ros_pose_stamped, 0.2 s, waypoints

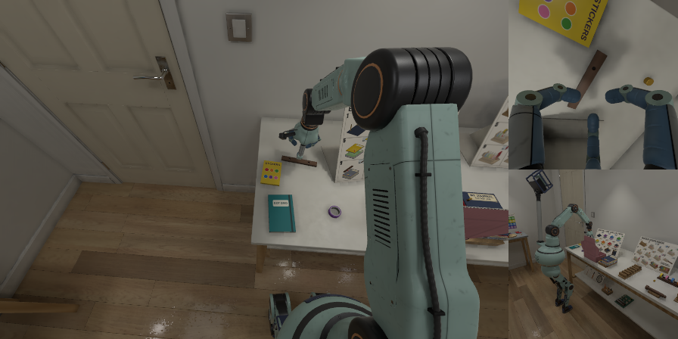R 577 24 73, 11 1 -99, 96 -25 10, 39, tips 0 -28 133, 24 14 132, -24 14 133. Base. Head 0 56. Camera 43 209 726, 56 0 -83, -1 -100 0
pose: {position: {x: 0.5774, y: 0.0240, z: 0.0733}, orientation: {x: 0.790, y: 0.611, z: 0.046, w: 0.030}}
gripper: {position: 0.0394}
thumb: {thumb_x: 0.0000, thumb_y: -0.0283, thumb_z: 0.1330}
index: {index_x: 0.0237, index_y: 0.0137, index_z: 0.1323}
middle: {middle_x: -0.0238, middle_y: 0.0138, middle_z: 0.1327}
base: {forward: 0.0000, left: 0.0000, turn_left: 0.000}
head: {pan: -0.007, tilt: 0.980}

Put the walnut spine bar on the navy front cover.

pose: {position: {x: 0.5772, y: 0.0226, z: 0.0672}, orientation: {x: 0.790, y: 0.611, z: 0.038, w: 0.024}}
thumb: {thumb_x: 0.0000, thumb_y: -0.0282, thumb_z: 0.1330}
index: {index_x: 0.0236, index_y: 0.0137, index_z: 0.1327}
middle: {middle_x: -0.0236, middle_y: 0.0138, middle_z: 0.1326}
base: {forward: 0.0001, left: 0.0002, turn_left: 0.000}
head: {pan: -0.006, tilt: 0.979}
